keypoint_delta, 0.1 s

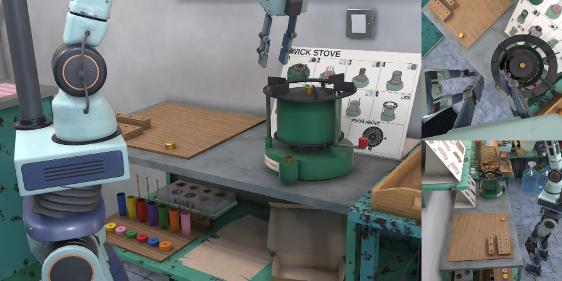R 141 235 1338, -14 93 33, 91 0 41, 45. Base. Camera 1408, -2 31 95, 100 5 0

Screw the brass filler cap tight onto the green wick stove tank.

R472524539497498504497498504 B500500500
